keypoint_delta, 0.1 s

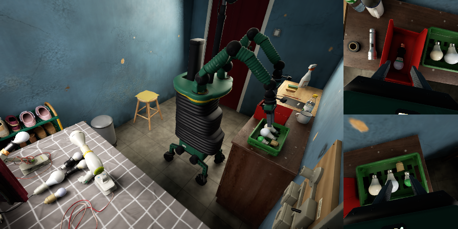R 684 679 909, 26 94 -23, -65 0 -76, 53. L 836 657 1210, 13 98 -13, -68 0 -73, 63. Base. Camera 928, 2 57 82, 100 -4 0

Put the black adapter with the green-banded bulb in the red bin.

R500501499500500501499500502 L489492509499501500499501501 B500500500
